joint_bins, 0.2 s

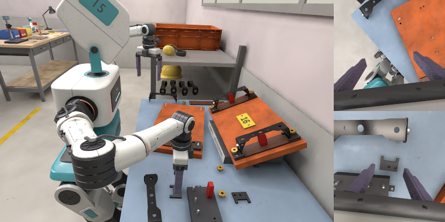R joints 115 61 -114 115 -80 84 -126, 407 -286 911, 0 0 -100, 5 100 0, 77. L joints 11 119 24 122 134 -101 100, 271 330 1109, 0 0 -100, 87 -50 0, 128. Torso joints 314. Base. Camera 328 -824 1497, 5 88 -47, 100 -3 4

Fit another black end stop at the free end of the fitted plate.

128 128 128 128 128 128 127 153 128 128 128 128 128 128 128 255 128 128 128 128
